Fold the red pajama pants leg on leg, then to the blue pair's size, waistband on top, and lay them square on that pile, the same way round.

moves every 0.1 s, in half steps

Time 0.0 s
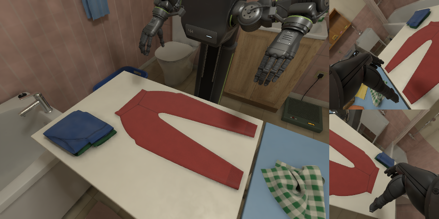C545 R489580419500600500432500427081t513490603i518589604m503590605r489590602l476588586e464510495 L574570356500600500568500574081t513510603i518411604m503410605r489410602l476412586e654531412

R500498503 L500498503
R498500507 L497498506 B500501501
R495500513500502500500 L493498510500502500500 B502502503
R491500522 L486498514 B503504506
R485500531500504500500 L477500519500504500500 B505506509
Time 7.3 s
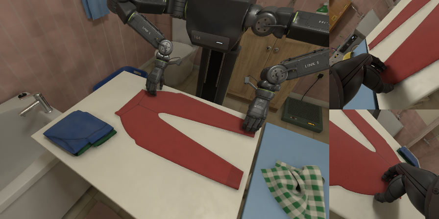C545 R490630411500600500447500415042t513512605i518567606m503566605r490567602l477569592e449544464 L581631358499600500552500585042t513488604i518434606m503433605r490433602l477431592e664560388

hold
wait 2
L500500503
R499502501 L500502503
R499504501 L501504501
R500506503 L501504501
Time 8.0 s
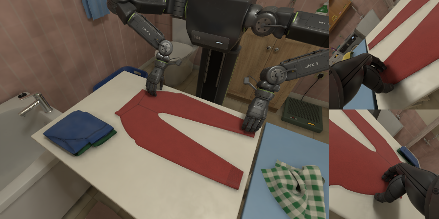C545 R490631411500600500447500415042t513512605i518567606m503566605r490567602l477569592e449544464 L581631358499600500552500585042t513488604i518434606m503433605r490433602l477431592e664561388

R501506501 L501504501
R501506501 L500504503
L500506503
R500504503
Li500499500
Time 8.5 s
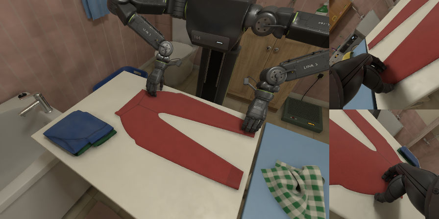C545 R490632411500600499447499415042t513512605i517567606m503566605r490567602l477569592e449545464 L581632358499600500552501585042t513488604i518434605m503434605r490433602l477431592e664562388

hold
hold
Lm500500501
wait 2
R500504500t500505500i500495500m500495500r500495500l500496500 L501502501t500495500i500505500m500505500r500505500l500504500
R499504499 L499502499
R497504497t500505500i500495500r500495500l500496500 L497504497t500495500i500505500r500505500l500504500
R497504497t500505500i500494500m500495500r500495500l500496500 L497504497t500496500i500505500m500505500r500505500l500504500
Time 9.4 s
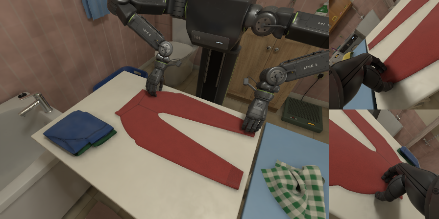C545 R489632410500600499447499415035t513516605i517564606m503563605r490562602l477565592e449545464 L580632358499600499552501585034t513484604i517438605m503438605r490438602l477435592e664563388

R497502497t500504500i500494500r500495500l500496500 L497502497t500496500i500505500m500504500r500505500l500504500
R497502497t500504500i500494500m500496500r500495500l500496500 L497502497t500496500i500505500m500504500r500505500l500504500
R497504497t500504500i500494500m500496500r500495500l500496500 L497504497t500496500i500505500m500504500r500505500l500504500
R497504497t500504500i500494500m500496501r500495500l500495500 L497504497t500496500i500505500m500504501r500505500l500505500
R497504497t500505500i500493500m500496501r500495500l500495500 L497502497t500496500i500505500m500504501r500505500l500505500
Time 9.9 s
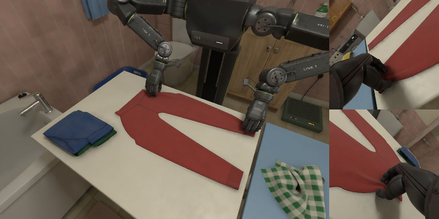C545 R489632409500600499447499415025t513521605i517558606m503558605r490556602l477560592e449545464 L580632357499600500552501585024t513479605i517443605m503443605r490444602l477440592e664565388

R497504497t500505500i500493500m500495500r500495500l500495500 L497502497t500496500i500505500m500504500r500505500l500505500
R496504496t500505500i500493500m500494500r500494500l500495500 L497504494t500496500i500505500m500505500r500505500l500506500
R496504496t499505500i500492499m500494500r500494500l500494500 L497504494t499496500i500506500m500505500r500505500l500506500
R497504497t499505500i500492499m500495500r500494500l500494500 Lt499495500i500506500m500504500r500505500l500506500
R497504497t500506500i500492499m500494500r500494500l500494500 L497502497t500495500i500506500m500505500r500505500l500506500
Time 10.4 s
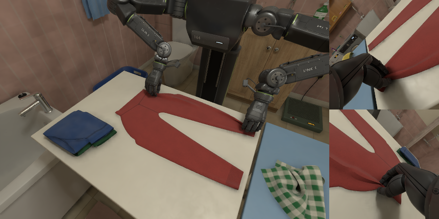C545 R488632408500600499447499415009t513528605i517549606m503549605r490547603l477550592e449545464 L579632355499600500552501585011t513473605i517450606m503451605r490452602l476450592e664567388

R497502497t500506500i500494500m500495500r500494500l500494500 L497504497t500495500i500506500m500505500r500506500l500506500
Rt500507499i500493499m500495500r500494499l500494500 L499504499t500494500i500506500r500506500l501506500
R499504501t500508499i500492498m500494500r500495499l501494500 Lt500494500i500507499m500505500r500506500l501506500
Rt500504499m500494500l501495500 Lt500493499i500507498m500505500l501505500
Ri500497499m500494499 Lt500492499m500505500
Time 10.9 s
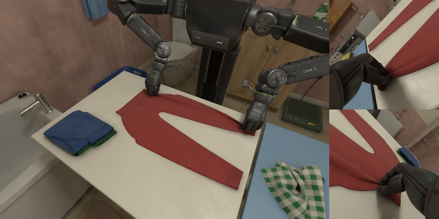C545 R488632407500600499447499415002t513529606i518544606m503543606r489539602l477542592e449545464 L578632355499600500552501585001t513470606i518456606m503456606r489461603l477459592e664569388

Rt501516495i499493497m500497498 L501502501t500496499m500506500
Rt503534485i498484493m501493495 Lt502477491i499511495m501505497
Rt507547471i497475487m501489493 L501504501t505461479i497521490m501509494
Rt508549466i497472484m502486492 Lt508450465i496527484m501512491
Lt507452466
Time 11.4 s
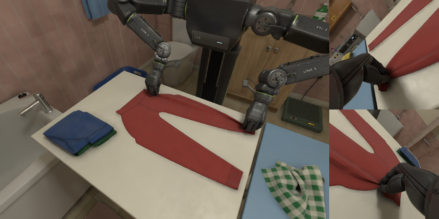C545 R488632408500600499447499415000t513531606i518543606m504543606r489539602l477540592e449545464 L579632355499600500552500585000t513468605i519457606m503458605r490461602l477460592e663569388

R500504500
hold
hold
Rt508548466
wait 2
Rm503485491
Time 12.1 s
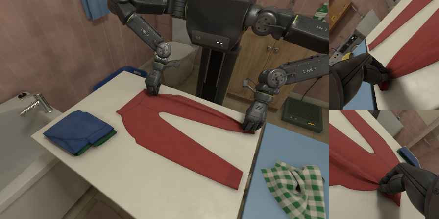C545 R488632407500600499447500415000t512531606i518543606m502543606r489539602l477540592e449545464 L579632355499600500552500585000t513466605i519456606m504457605r490461602l477460592e663569388

hold
Li495529483
hold
R499498501 L501498501
R499490501501498499500e496498510 L503488500500500497500
R497480500504498499500e494496517 L503476497502500496500
R496470498506500497500e494494520 L500466494504500496500
R494464494506500497500e494488520 L497460494504500496500
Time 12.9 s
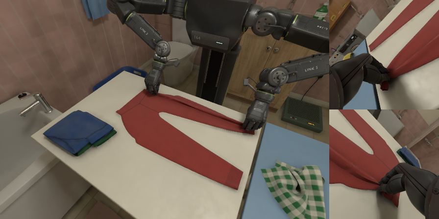C545 R487630407500600501448501415000t513532606i518544606m502543606r489539602l477540592e448544466 L579630354501600501552499585000t512465605i519456606m504457605r490461602l477460592e663567387

R495458491504500496500e498478516 L495454491504500496500
R490456487504500496500e500476517 L490454487504500496500
R489456483506500497500e495486518 L486452480506500497500
R485456478506500497500e495496515 L484452474507500496500
R482458473507500496500e498490510 L482454470507500496500m500514492
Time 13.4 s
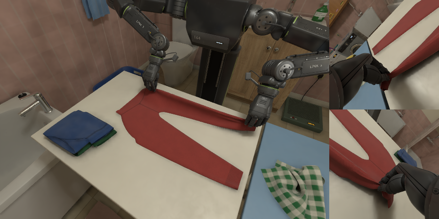C545 R486621404503600505448506415000t513532606i518544606m502543606r489539602l477540592e448541469 L577620351503600505552494585000t512465605i519456606m504457605r490461602l477460592e662571386

R479460470507500496500 L478456466507500496500e461552474
R477464467506500494500 L477460464507502496500e455540468
R478466466504500496500 L474464461e455524465
R477472464504500496500 L474470461504502496500e457510464
R481478471 L478476468503500497500e464496468
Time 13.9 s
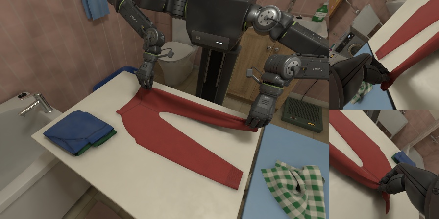C545 R481614397506599510448511415000t513532606i518544606m502543606r489539602l477540592e449538469 L572613343506599510553489584000t511465605i519457606m504456605r490461602l477460592e654579380

hold
R494494494
R497496500500500500500 L500496500
R500498503
hold
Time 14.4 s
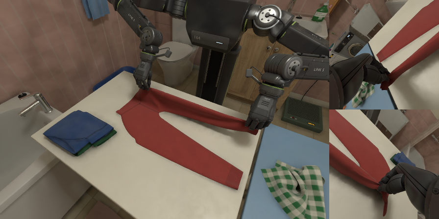C545 R480612395507599511448513415000t513532606i518544606m502543606r489539602l477540592e449537469 L571611341507599511552487584000t511464604i519457606m504456606r490461602l477460592e651578378

hold
hold
hold
hold
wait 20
R494496494501500499500 L493494490501500499500e486496488
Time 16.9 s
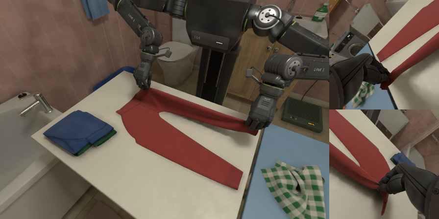C545 R480613395507599511448513415000t513532606i518544606m502543606r489539602l477540592e449537469 L571611341507599511552487584000t510464604i519457606m504455606r490461602l477460592e652578378

R488492484504500499500 L486490480e476494481
R481490471506500497500 L478488466503500497500e465492472
R477490464506500497500 L473488454e460492469
R473494457507500496500 L469492447503500497500e454490466
R470498454507500496500 L464496440506500497500e441490462
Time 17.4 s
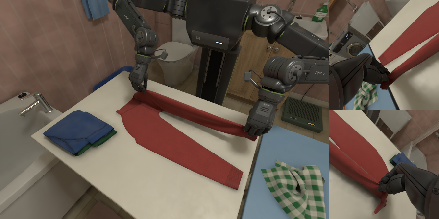C545 R476611389509598515449518416000t513532606i518544606m502543606r489539602l477540592e450537466 L566610332508599513552484584000t510464604i519458606m504455606r490461602l477460592e646576373

R467506448509500495500 L462504434507500496500e436492462
R466514447510500493500 L459512431509500495500t510458468e426492460
R466522447511500492500 L458522430510500493500e426488463
R467528451510500493500i497472483 L460528433510500493500e426484466
R470534454510500493500 L463534438510500493500e423486469
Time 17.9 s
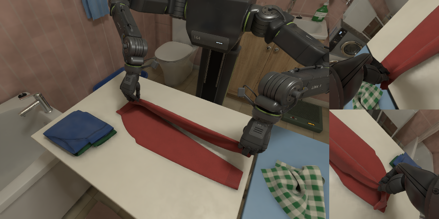C545 R469615378514596523450527418000t513532605i518544606m502543606r489539602l477540592e453541458 L558613319513597521551475582000t510463604i519458606m504455606r490461602l477460592e632574366

R473538460509500495500 L467540446510500493500e424488473
R477542467509500495500 L471544453509500492500e430488479
R481542471507500496500 L475546460507500493500e432492482
R485538478506502497500 L481544466506500494500e442490486
R488534484504502499500 L484538474506500494500e451490492
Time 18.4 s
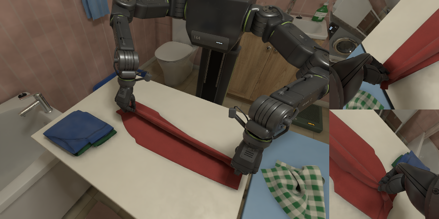C545 R465623371517594529451534420000t513532605i518544606m502543606r489539602l477540592e457549450 L553622310517594528550467580000t510463604i519458606m504455606r490461602l477460592e619572362

L490526484
R496512498501500499500
hold
hold
hold
hold
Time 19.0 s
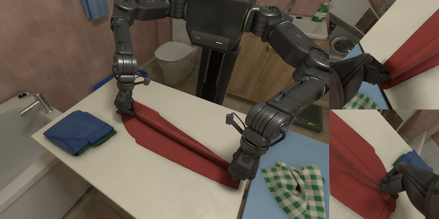C545 R465625371518594530451535420000t513532605i518544606m502543606r489539602l477540592e458551448 L552625308519594529549466580000t510463604i519458606m504455606r490461602l477460592e615571361

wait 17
Li495527484
hold
hold
Lm501517491
hold
hold
Lt510458469
hold
hold
hold
Li495527483
hold
hold
Lm502518490
hold
hold
hold
hold
hold
hold
hold
hold
hold
hold
R500504500496500501500 L500502500497500503500
R499508499493500504500 L497508497494498506500
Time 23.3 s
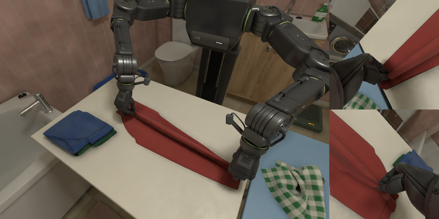C545 R465625370518594529451534420000t513532605i518544606m502543606r489539602l477540592e458551448 L552625308518594529550466580000t509461604i519458605m502455607r490461602l477460592e615571361

R497514497490500507500 L496516496490498507500
R496516496489500508500 L497520494489500508500
R496518496487500507500 L497520494489500508500
R497516497489500505500 L497516494490500507500
L497510497
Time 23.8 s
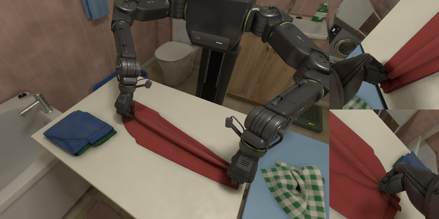C545 R464628369514596523449527418000t513532605i518544606m502543606r489539602l477540592e457552449 L551628306514596523551473582000t509461603i519458605m502454607r490461602l477460592e617573361

R499506501
L499500501497500503500
L500498503499500501500
hold
R500498503 L501498501
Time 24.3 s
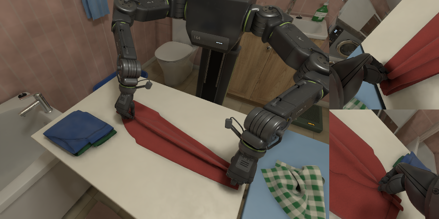C545 R464630369513597521449524417000t513532605i518544606m502543606r489539602l477540592e457552449 L551629306512597521551476583000t509461603i519458605m502454607r490461602l477460592e617573362

hold
R499498501499500501500t507546469i497473485m502486492l499500500 L500498500499500501500t511461471i495526485m503517490l499499500
R499498499494500503500t504531483i498485492m502495496r499507501l499504500 L499498499494500503500t507476485i497514493m502508494r499493501l498494501
R496500496491500505500t501503497i500506500m501509499r499515501l498517501 L497498497491500505500t504503498i499492500m501493497r499484501l497484501
R496500493489500508500t499486499i499516500m500513499r499522501l500521500 L496498496489500505500t504520501i499486500m501489498r499479500l500481500
R495500491487500510500t498483499i497517499m499515499r500516500l500516500 L494498494487500507500t504523501i498479500m501486498l501483499
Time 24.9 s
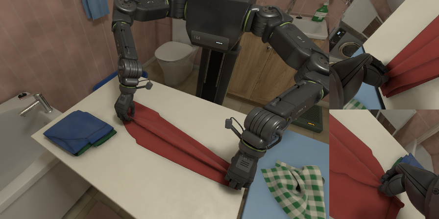C545 R463630367510598516448519416012t513529604i518553606m504553605r488555603l476556593e457552449 L550629305510598516552481584009t512470603i518449606m503447605r488445603l475444593e618574362

R495500491486500508500t498481500i498514498m499512500r501509499l501507499 L494500494487500507500t503522501i498483498m501489500r501491499l502491499
R497500491487500507500t500492500i499505499m500506500r501503499l501504499 L494500494487500507500t500509500i499492499m500495500l501495499
R497498491487500507500t500499500i501500500m500501500 L494500494487500507500t500501501i500499500
R496498490489500508500i500498500e504498496 L494498494486500508500i501502501
R496500490486500508500e504496496 L494500494487500510500
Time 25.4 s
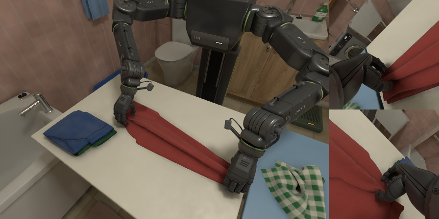C545 R462630365505600508448509415031t512517604i518561605m503561605r489561602l477562592e457552449 L549630303505600508552491585032t513483605i518438605m503439605r489439602l477437592e620575362

R496500490486500508500i500499500e504500493 L494500494487500510500
R496500493486500508500 L494500494489500508500i500501500
R496498493489500508500 L496498493489500505500
hold
L499498499494500503500
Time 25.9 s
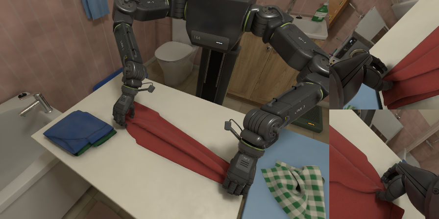C545 R461630363500600500447500415031t512517604i518560605m503561605r489561602l477563592e457552449 L548630301501600501552499585031t513482605i518439605m503439605r489439602l477437592e622576363

hold
L500498503
hold
hold
R500500497 L496498501
R502500487 L492498500
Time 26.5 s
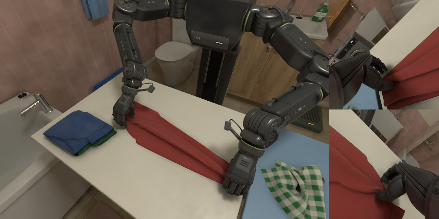C545 R461630362499600500447500415031t512517604i518560605m503561605r489561602l477563592e457552449 L548630301500600500552500585031t513482605i518439605m503439605r489439602l477437592e622576363

R505500476497500500500 L484498498
R506500466 L477498497499500501500
R509500461496500501500 L473500495
R512500455 L470500495497500503500
R514498451496500501500 L468498495496500501500
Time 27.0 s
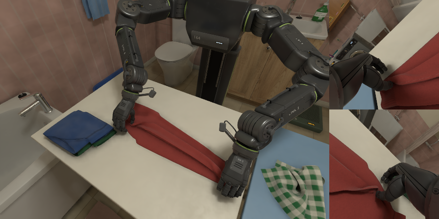C545 R462630354499600499448498415031t512517604i518560605m503561605r489561602l477563592e461554444 L543630299499600499552501585031t513482605i518439605m503439605r489439602l477437592e618576362

R512500449496500501500 L468498495494498503500
R511500451494500503500e533534465 L468498495
R509498455e530536468 L470500495
R509500461 L475498497497500503500
R508498468 L477498497
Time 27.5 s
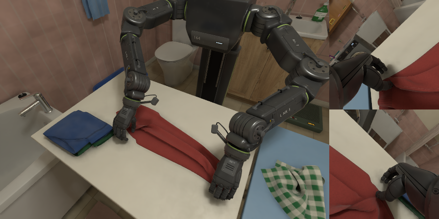C545 R464630345498600497448496415030t512518604i518560605m503561605r489561602l477563592e467560437 L537630298498600497552504585031t513482605i518439605m503439605r489439602l477437592e613577362

R505500479
R504498490497500500500 L492498500
hold
hold
R500498503
hold
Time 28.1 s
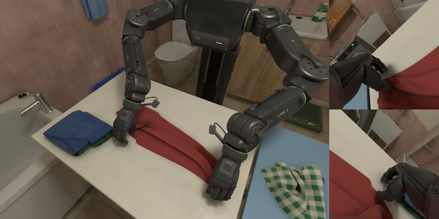C545 R465630342498600495448495415030t512518604i518560605m503561605r489561602l477563592e469562436 L535630297497600496552505585031t513483605i518439605m503439605r489439602l477437592e611578362

hold
R500492503 L501486504499506499500t500497499i500503500m500503500r500503500l500503500
R500486503 L501472504499514499500t500488497i500505499m500502500r500505500l500506500e502482496
R501478501 L504460504500520497500t500497500i500502500r500502500l500502500
R503474503 L504458504501524499500t500492498i500504499m500501500r500504500l500504500
R504470504500500503500 L507462504500526497500t502482494i499510497m501505498r500504500l500504500
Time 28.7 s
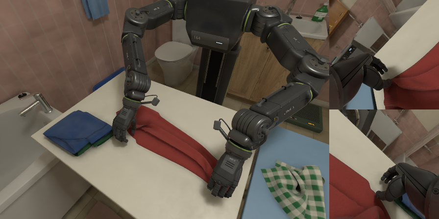C545 R465627342498600495448495415030t512518604i518560605m503561605r489561602l477563592e469560436 L536625298498600496561504579019t513475603i518444605m503442605r489444602l476442592e612575361

R504470504 L507470504499530496500t500503500i500499500m500501500r500499500l500499500
R507470504 L510476504496534496500t499508502m500500501
R507472504 L514480503496536496500
R511476506 L517482503496538496500i500498501
R513480507 L520484503496540493500
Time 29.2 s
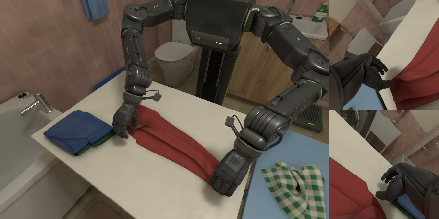C545 R467622342496600495448494415030t512518604i518560605m503561605r489561602l477563592e469557436 L538621298500600494578503563024t512479604i518442605m503442605r489442602l476440592e615573361

R520482512 L521486505496542493500
R524486516 L523488503496544493500
R531486520 L523490503494546494500
R533488523497500500500e496478507 L521492505494546494500
R538488525 L520496503493546496500
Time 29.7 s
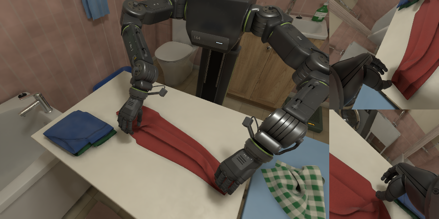C545 R472620345496600495448493415030t512518604i518560605m503561605r489561602l477563592e467554438 L543619298502600491593501536024t512479604i518443605m503442605r489442602l476440592e616573361

R539490529 L518498505494546497500
R539492529 L515500505494546497500
R539494529 L514500506494546500500
R536496526 L513502505494546500500
R533498523499498501500 L513504505494544500500
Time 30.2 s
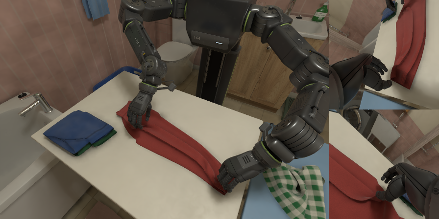C545 R479618350496600494448493415030t512518604i518560605m503561605r489561602l477563592e466550439 L546620298500599487600501508024t512479604i518443605m503442605r489442602l476440592e615575361

R531500523 L511506503494542500500
R528504520 L510508504496540498500
R526506519 L508508506497538500500
R524508516 L508508506497536500500
R522510517500500500500 L507508504497532500500
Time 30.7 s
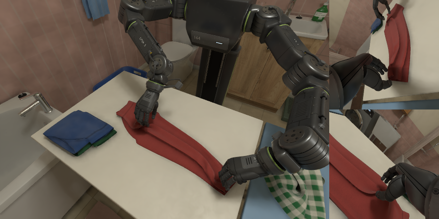C545 R485619353495600493448492415030t512518604i518560605m503561605r489561602l477563592e466549440 L548621298496599485598501480024t512479604i518443605m503442605r489442602l476440592e610575361

R519510515 L507508504497528500500
R517510514499500501500 L506508503496524498500
R514508512e506500494 L504506504496520498500
R510506510 L501504504497514500500
hold
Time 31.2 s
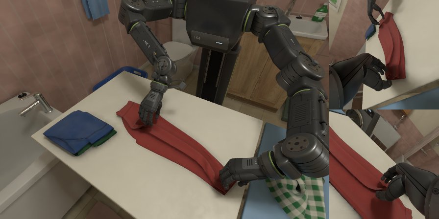C545 R488621355495600493448491415030t512518604i518560605m503561605r489561602l477563592e466549439 L549623298493598484593500464024t512479604i518443605m503442605r489442602l476440592e604575361

hold
hold
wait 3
L501496507
hold
hold
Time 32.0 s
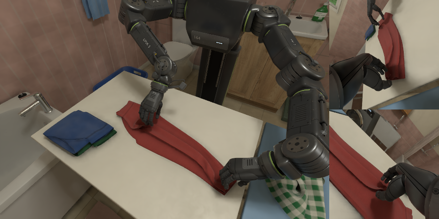C545 R488622355495600493448491415030t512518604i518560605m503561605r489561602l477563592e466549439 L549623298493598484593500463024t512479604i518443605m503442605r489442602l476440592e604575361

hold
hold
R500506503
R500514503501502499500e499520499
R499522501503502497500e497534497
R499526501504502496500e496540498
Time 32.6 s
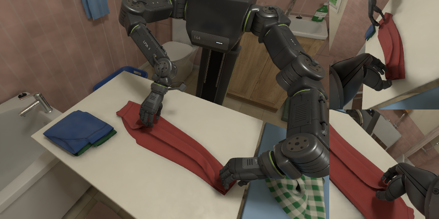C545 R488624355496600494448492415030t512518604i518560605m503561605r489561602l477563592e466551439 L549623298493598484593500463024t512479604i518443605m503442605r489442602l476440592e604575361

R499528501
R499524501503500497500
R500516503
R500508503
hold
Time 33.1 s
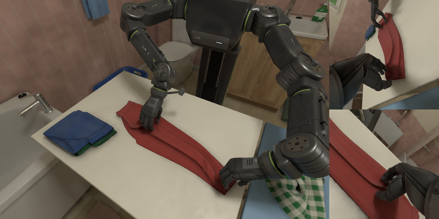C545 R488628355497600496447495415030t512518604i518560605m503561605r489561602l477563592e466556439 L549623298493598484593500463024t512479605i518443605m503442605r489442602l476440592e604575361

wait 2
R499498501t500502500i500498500m500498500r500498500l500497500
R497500500t500505500i500496500m500496500r500495500l500495500
Ri500496500m500496500l500495500
Rt500504500i500496500m500496500r500495500l500495500
Rt500504500i500496500m500496500r500495500l500495500
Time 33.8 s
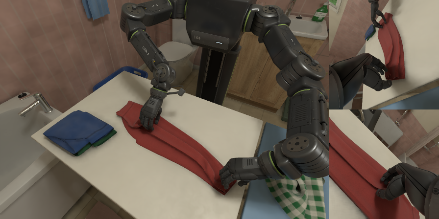C545 R488628355497600496447495415022t512522604i518556605m503556605r489556602l477557592e466556438 L549623298493598484593500463024t512479604i518443605m503442605r489442602l476440592e604575361

Rt500504500i500496500m500496500r500495500l500495500
Ri500496500m500496500r500495500l500495500
Rt500504500i500496500m500496500r500495500l500495500
Rt500504500i500495500m500496500r500495500l500495500
Rt500504500i500495500m500496500r500495500l500495500
